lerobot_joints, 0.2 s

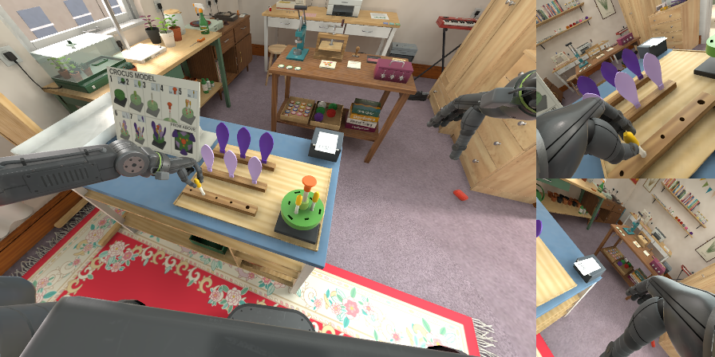R joints -9 122 17 120 -86 50 -134, 476 -309 332, 0 0 -100, 100 0 0, 81, tips 13 -10 103, 18 89 104, 3 90 105, -11 90 102, -24 88 86. L joints 100 77 -123 113 86 -28 19, 467 277 103, -9 -25 -96, -94 35 0, 10, tips 12 -26 105, 20 -48 106, 5 -49 106, -8 -34 55, -18 -33 50. Torso joints 735. Base. Head 7 52. Camera 128 9 588, 61 7 -79, 12 -99 0
{"right_j1.pos": -9.2, "right_j2.pos": 122.4, "right_j3.pos": 16.8, "right_j4.pos": 120.1, "right_j5.pos": -85.5, "right_j6.pos": 50.3, "right_j7.pos": -133.8, "right_grip.pos": 100, "right_thumb_x.pos": 12.5, "right_thumb_y.pos": -10.4, "right_thumb_z.pos": 103.3, "right_index_x.pos": 17.8, "right_index_y.pos": 89.0, "right_index_z.pos": 104.3, "right_middle_x.pos": 3.3, "right_middle_y.pos": 89.6, "right_middle_z.pos": 105.3, "right_ring_x.pos": -10.6, "right_ring_y.pos": 89.9, "right_ring_z.pos": 102.2, "right_little_x.pos": -23.7, "right_little_y.pos": 87.8, "right_little_z.pos": 85.8, "left_j1.pos": 99.9, "left_j2.pos": 77.2, "left_j3.pos": -122.9, "left_j4.pos": 113.3, "left_j5.pos": 86.1, "left_j6.pos": -28.3, "left_j7.pos": 19.1, "left_grip.pos": 13, "left_thumb_x.pos": 12.4, "left_thumb_y.pos": -26.0, "left_thumb_z.pos": 105.1, "left_index_x.pos": 20.2, "left_index_y.pos": -48.4, "left_index_z.pos": 106.0, "left_middle_x.pos": 5.4, "left_middle_y.pos": -49.3, "left_middle_z.pos": 105.7, "left_ring_x.pos": -7.9, "left_ring_y.pos": -33.9, "left_ring_z.pos": 54.9, "left_little_x.pos": -17.8, "left_little_y.pos": -32.8, "left_little_z.pos": 49.9, "t1.pos": 734.5, "forward.pos": 0.0, "left.pos": 0.0, "turn_left.pos": 0.0, "pan.pos": 6.9, "tilt.pos": 51.7}

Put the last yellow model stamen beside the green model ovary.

{"right_j1.pos": -9.1, "right_j2.pos": 122.4, "right_j3.pos": 16.8, "right_j4.pos": 120.1, "right_j5.pos": -85.5, "right_j6.pos": 50.4, "right_j7.pos": -133.8, "right_grip.pos": 100, "right_thumb_x.pos": 12.5, "right_thumb_y.pos": -10.3, "right_thumb_z.pos": 103.3, "right_index_x.pos": 17.8, "right_index_y.pos": 89.0, "right_index_z.pos": 104.3, "right_middle_x.pos": 3.3, "right_middle_y.pos": 89.6, "right_middle_z.pos": 105.3, "right_ring_x.pos": -10.6, "right_ring_y.pos": 89.9, "right_ring_z.pos": 102.2, "right_little_x.pos": -23.7, "right_little_y.pos": 87.8, "right_little_z.pos": 85.8, "left_j1.pos": 102.2, "left_j2.pos": 78.7, "left_j3.pos": -121.2, "left_j4.pos": 114.8, "left_j5.pos": 87.6, "left_j6.pos": -32.0, "left_j7.pos": 18.6, "left_grip.pos": 0, "left_thumb_x.pos": 13.4, "left_thumb_y.pos": -33.0, "left_thumb_z.pos": 103.1, "left_index_x.pos": 19.2, "left_index_y.pos": -44.4, "left_index_z.pos": 105.0, "left_middle_x.pos": 5.4, "left_middle_y.pos": -46.3, "left_middle_z.pos": 104.7, "left_ring_x.pos": -7.9, "left_ring_y.pos": -33.9, "left_ring_z.pos": 53.0, "left_little_x.pos": -17.8, "left_little_y.pos": -32.8, "left_little_z.pos": 48.1, "t1.pos": 734.5, "forward.pos": 0.0, "left.pos": -0.2, "turn_left.pos": 0.0, "pan.pos": 6.9, "tilt.pos": 51.7}
